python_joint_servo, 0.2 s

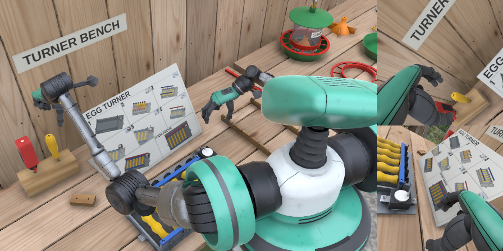R joints 62 25 -61 54 106 -67 -65, 565 -74 99, -8 21 -97, 20 96 19, 69, tips 15 5 124, 24 89 126, 6 88 125, -10 41 66, -21 39 60. L joints 49 25 17 88 11 -98 -16, 559 483 318, 6 13 -99, -98 -16 -8, 64, tips 15 -7 124, 23 -87 125, 6 -86 125, -10 -40 66, -21 -39 60. Torso joints 356. Base. Camera -401 447 1123, 66 -28 -70, -38 -93 1
right.servo_j([1.082, 0.441, -1.061, 0.945, 1.852, -1.175, -1.137])
right.gripper.move(0.069)
right.move_thumb(0.015, 0.005, 0.124)
right.move_index(0.024, 0.089, 0.126)
right.move_middle(0.006, 0.088, 0.125)
right.move_ring(-0.010, 0.041, 0.066)
right.move_little(-0.021, 0.039, 0.060)
left.servo_j([0.861, 0.434, 0.293, 1.528, 0.187, -1.706, -0.277])
left.gripper.move(0.064)
left.move_thumb(0.015, -0.007, 0.124)
left.move_index(0.023, -0.087, 0.125)
left.move_middle(0.006, -0.086, 0.125)
left.move_ring(-0.010, -0.040, 0.066)
left.move_little(-0.021, -0.039, 0.060)
torso.move(0.356)
base.move(0.000, 0.000, 0.000)

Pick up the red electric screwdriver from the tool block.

right.servo_j([1.082, 0.440, -1.061, 0.943, 1.853, -1.176, -1.137])
right.move_ring(-0.010, 0.041, 0.067)
left.servo_j([0.911, 0.494, 0.337, 1.349, 0.193, -1.634, -0.293])
left.gripper.move(0.065)
left.move_thumb(0.015, -0.008, 0.124)
left.move_ring(-0.010, -0.040, 0.067)
